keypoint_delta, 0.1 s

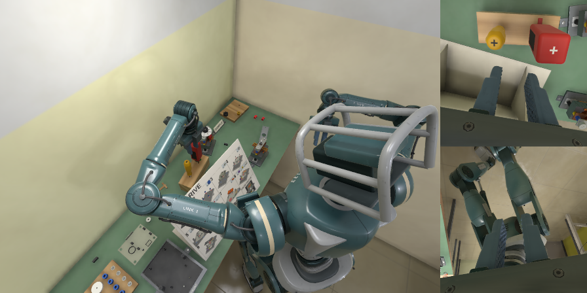R 441 763 589, -3 87 -50, 100 0 -5, 20. L -122 689 509, 0 100 0, 55 0 83, 29. Base. Camera 958, -1 80 60, 100 1 0

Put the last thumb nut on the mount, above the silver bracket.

R500500500500501500500501500 L454523461486501505513501493 B500500500
